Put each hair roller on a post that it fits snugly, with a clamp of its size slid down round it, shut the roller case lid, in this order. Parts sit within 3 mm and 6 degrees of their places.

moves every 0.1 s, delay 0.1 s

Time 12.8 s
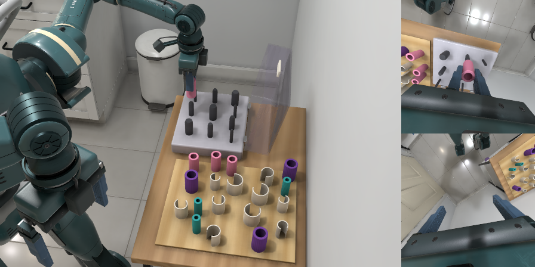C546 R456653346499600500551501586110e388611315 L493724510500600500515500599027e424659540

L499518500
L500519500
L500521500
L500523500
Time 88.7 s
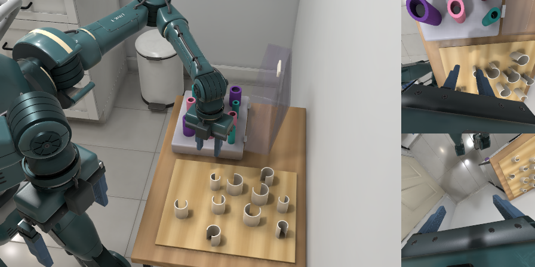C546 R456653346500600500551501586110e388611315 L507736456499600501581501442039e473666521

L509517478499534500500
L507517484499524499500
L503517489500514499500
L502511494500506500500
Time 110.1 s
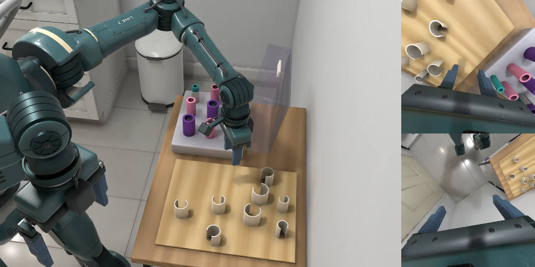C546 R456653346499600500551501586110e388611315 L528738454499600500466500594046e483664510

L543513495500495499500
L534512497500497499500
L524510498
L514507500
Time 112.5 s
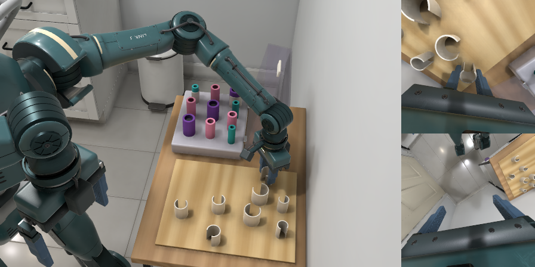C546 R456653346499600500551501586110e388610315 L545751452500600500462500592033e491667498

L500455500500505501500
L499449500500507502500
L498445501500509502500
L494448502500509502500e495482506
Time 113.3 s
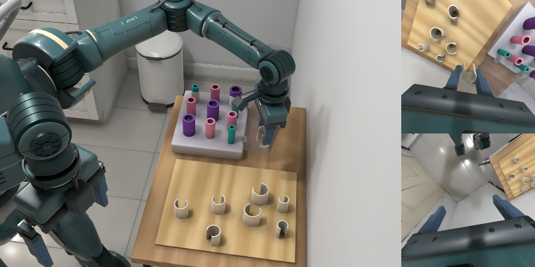C546 R456653346499600500551501586110e388611315 L536714456497600501484499599033e482658511

L462507535500509503500
L469509544500509503500
L477509549500509503500
L482508552500509502500
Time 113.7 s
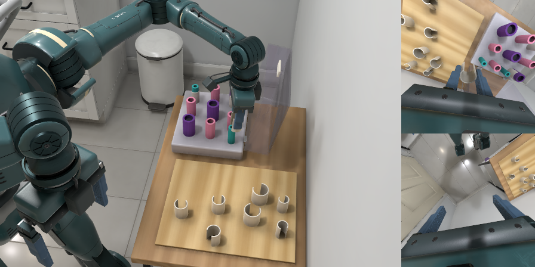C546 R456653346499600500551501586110e388611315 L521717473493600501498499600033e467665525

L487507554500509502500
L490507555500509503500
L492507555499509503500e472512513
L493507555500509502500e476512510
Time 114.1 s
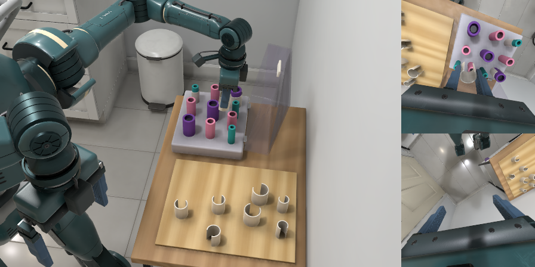C546 R456653346499600500551501586110e388611315 L515720496490599501512500599033e454670533

L494507553500508501500e478511508
L495507549500507501500
L496508539500505501500
L497508528
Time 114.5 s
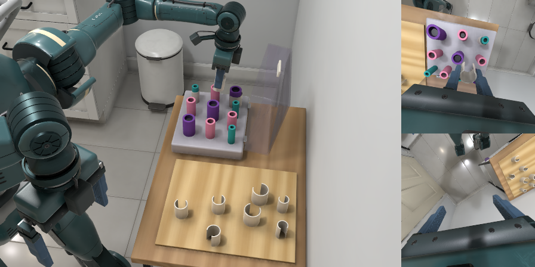C546 R456653346500600500551501586110e388611315 L513723520488599501524502597033e446674536

L499506515
L500504506
L500503501
L500502500
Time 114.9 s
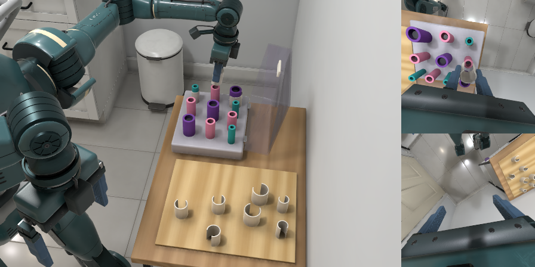C546 R456653346500600500551501586110e388611315 L513726525488599502524501597033e445674536

L500502499
hold
hold
hold
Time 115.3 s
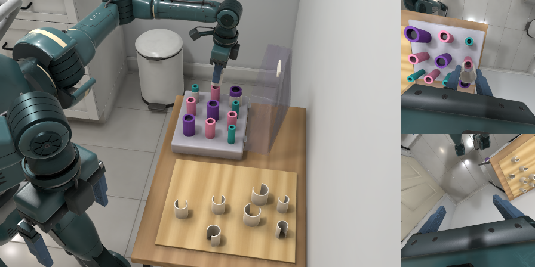C546 R456653346500600500551501586110e388611315 L513726524488599502524501597033e445674536

L500504500
L500509500
L499511501
L499510501
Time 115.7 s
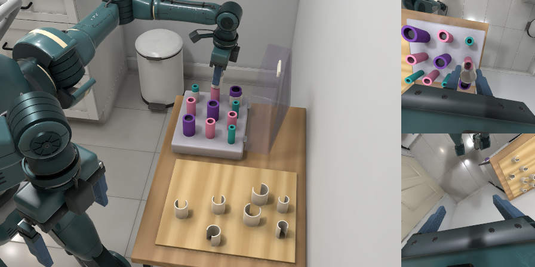C546 R456653346499600500551501586110e388611315 L512729525488599502524501597033e444674536

L499508500
L499505500
hold
L500501500
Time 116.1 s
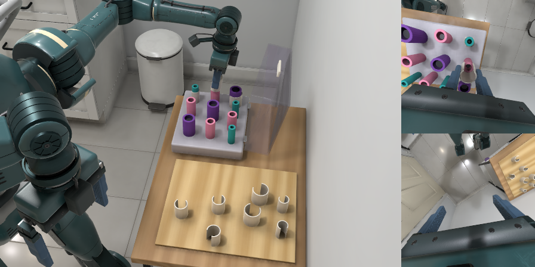C546 R456653346499600500551501586110e388611315 L512732525488599502524501597033e444674537

hold
hold
L499502500500500497500
L499504500500500493500
L498508500499499492500e483510503
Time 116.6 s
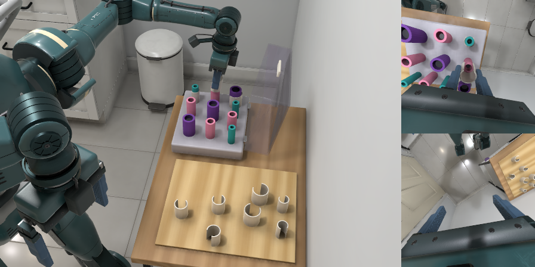C546 R456653346499600500551501586110e388611315 L512732525491600502524500597033e441675537

L499513500498499493500
L500519500499499495500
L499523501
L499521500
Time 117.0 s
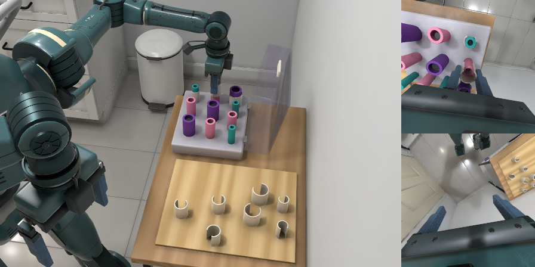C546 R456653346500600500551501586110e388611315 L512739525500600500523500597033e437677538

L500516500500500500510
L501509500500500500509
L500505500
hold
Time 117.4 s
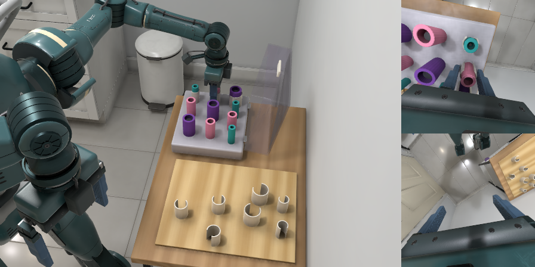C546 R456653346499600500551501586110e388611315 L512745525500600500523500597042e438677538

hold
hold
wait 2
L500497500
L500492500
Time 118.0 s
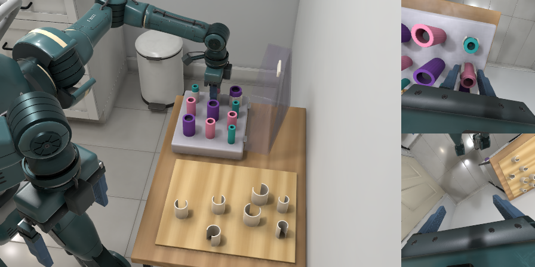C546 R456653346499600500551501586110e388611315 L511745525500600500523500597042e438677538

L500481500500501500500e498503500
L500471499500503500500
L501465494500505500500
L500467486500507501512
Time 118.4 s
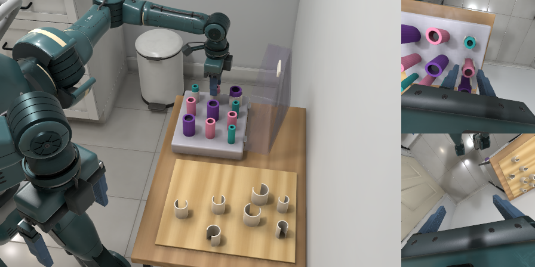C546 R456653346500600500551501586110e388611315 L512734524500600500527500596042e437677538

L501477472500509501500
L502490460500510500500e514497497
L503499452500511500500e517498496
L503504449500511500500
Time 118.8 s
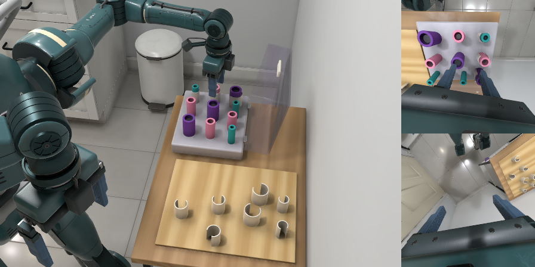C546 R456653346499600500551501586110e388611315 L512727508500600501541499591054e443675537

L502506448500511500500
L502506448499511500500
L504506448499511500500
L505506448499511500500
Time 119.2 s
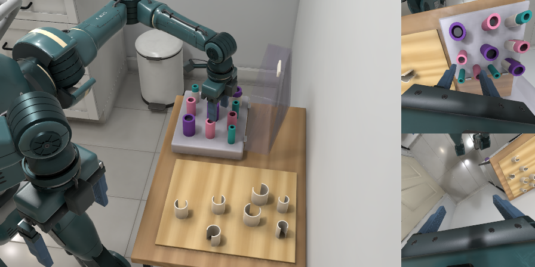C546 R456653346500600500551501586110e388611315 L513730485500600501556499583054e455670533

L507506448499511500500
L510507449500512500500
L514509450500512500500
L519510453499511500500
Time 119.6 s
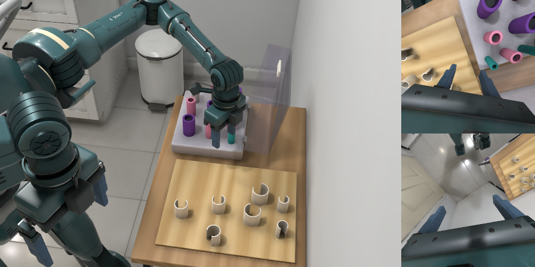C546 R456653346500600500551501586110e388611315 L517733462500600501569500572054e473664521

L525511457499511500500e536488462
L531512461499511500500
L534513466500509500500
L533515472500507500500
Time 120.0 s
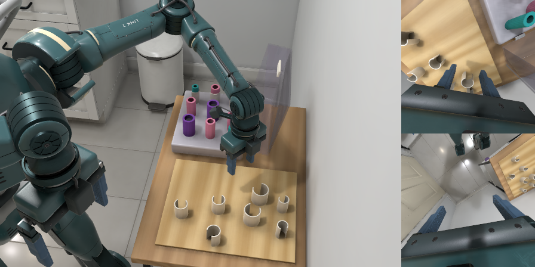C546 R456653346500600500551501586110e388610315 L530739445499600501580500560054e488661503

L527514480499505499500
L520512486
L511508493
L504505498
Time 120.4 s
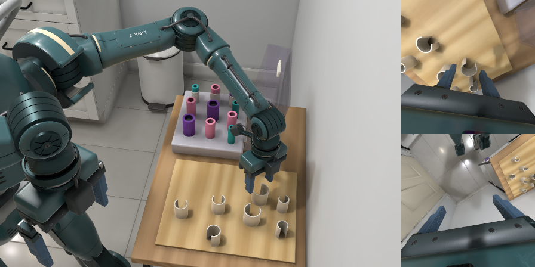C546 R456653346500600500551501586110e388610315 L539744438500600500582500557054e493664492

hold
hold
hold
L501507500
L501515500e502503494
